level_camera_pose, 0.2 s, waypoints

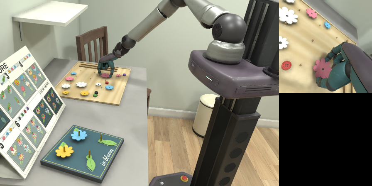R -130 588 1268, 0 100 0, -98 0 18, 27, tips 15 17 124, 15 74 125, 7 44 66, -10 40 59, -21 40 53. Base. Camera 1429, 5 48 88, 99 -11 0
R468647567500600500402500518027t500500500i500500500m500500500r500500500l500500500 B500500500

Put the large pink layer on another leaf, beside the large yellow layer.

R468647567500600500402500518012t501511498i501490498m500500498r500501498l500501499
